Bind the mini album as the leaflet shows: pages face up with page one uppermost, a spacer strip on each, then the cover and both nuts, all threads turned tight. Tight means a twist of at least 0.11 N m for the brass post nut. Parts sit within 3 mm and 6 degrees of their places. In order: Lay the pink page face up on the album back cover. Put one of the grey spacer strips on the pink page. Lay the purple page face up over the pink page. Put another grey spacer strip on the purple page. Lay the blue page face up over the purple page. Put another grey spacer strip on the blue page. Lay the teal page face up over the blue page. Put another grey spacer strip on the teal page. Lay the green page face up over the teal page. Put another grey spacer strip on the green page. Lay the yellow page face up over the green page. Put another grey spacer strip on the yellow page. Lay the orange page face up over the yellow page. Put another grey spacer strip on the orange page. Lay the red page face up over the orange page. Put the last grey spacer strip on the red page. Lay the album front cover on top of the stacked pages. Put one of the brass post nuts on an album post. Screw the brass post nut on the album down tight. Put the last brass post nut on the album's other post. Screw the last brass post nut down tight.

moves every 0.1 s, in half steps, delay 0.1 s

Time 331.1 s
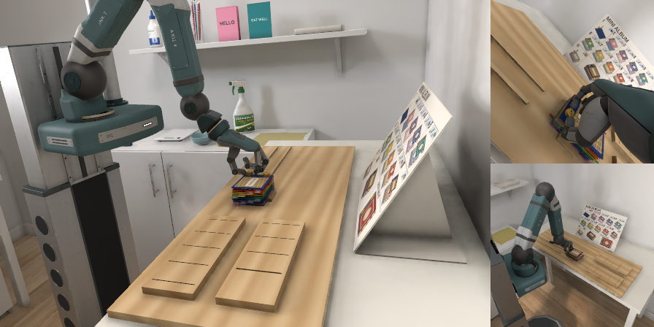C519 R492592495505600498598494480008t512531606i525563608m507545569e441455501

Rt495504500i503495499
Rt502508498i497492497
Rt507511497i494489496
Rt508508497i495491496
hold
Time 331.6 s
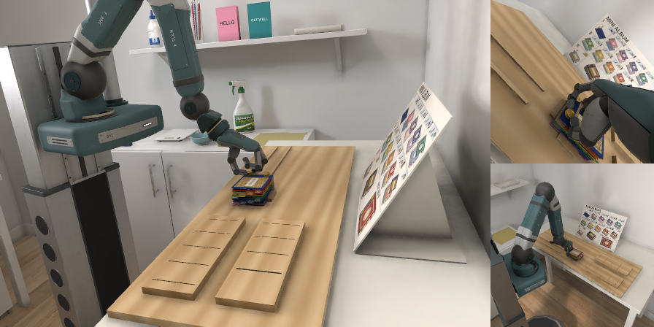C519 R492592495505600498598494480000t508536606i526558608m507545569e441455501

Rt508507496
Rt509508496i496492495
hold
Rt509509495i496491494
Rt509509495i496491495
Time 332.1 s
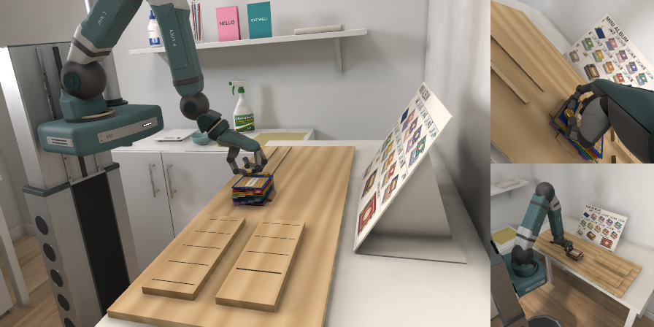C519 R492592494505600498598494480003t512534607i523559609m507545569e441455501

hold
Rt507510494
Rt503499499i498500499
Rt502499499i498503500
Rt502497499i499505499
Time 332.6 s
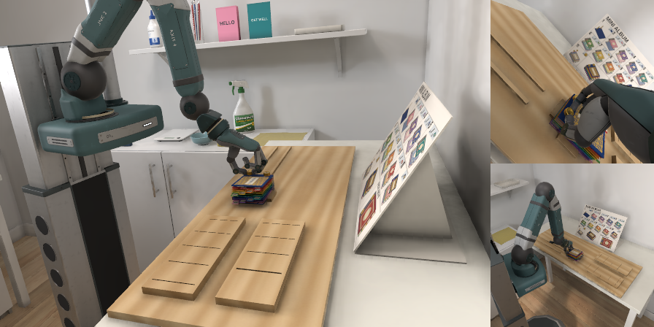C519 R492592495505600498598494480005t518532607i518560608m507545569e441455501

Rt499498499
Rt495499500i505501500
Rt490501500i509498500
Rt489502500i511496500
Rt492503500i506495500
